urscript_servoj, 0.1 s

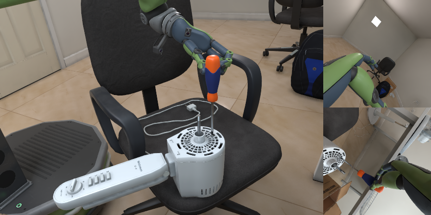R joints 95 61 26 115 27 -98 -112, 62 -772 769, -86 -49 -15, 51 -82 -25, 21, tips 27 49 145, 24 87 145, 6 82 147. L joints -21 52 0 139 -4 -83 56, 533 -87 1014, 38 -88 -27, -92 -36 -12, 118, tips 15 27 141, 23 -110 144, 6 -110 144. Torso joints 525. Camera -432 -980 987, 72 47 -52, 50 -86 -10
servoj([1.6503, 1.0703, 0.4534, 1.9987, 0.4724, -1.7109, -1.9498]) # right
rq_move(211) # right
set_thumb([0.027, 0.049, 0.145]) # right
set_index([0.024, 0.087, 0.145]) # right
set_middle([0.006, 0.082, 0.147]) # right
servoj([-0.3596, 0.8992, 0.0064, 2.4254, -0.0749, -1.4453, 0.9717]) # left
rq_move(0) # left
set_thumb([0.015, 0.027, 0.141]) # left
set_index([0.023, -0.110, 0.144]) # left
set_middle([0.006, -0.110, 0.144]) # left
set_torso([0.525])

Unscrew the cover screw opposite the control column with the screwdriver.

servoj([1.6494, 1.0676, 0.3993, 2.0384, 0.3695, -1.7006, -1.9283]) # right
rq_move(243) # right
set_thumb([0.028, 0.089, 0.131]) # right
set_index([0.023, 0.063, 0.142]) # right
set_middle([0.006, 0.066, 0.142]) # right
servoj([-0.3601, 0.8984, 0.0068, 2.4254, -0.0738, -1.4443, 0.9714]) # left
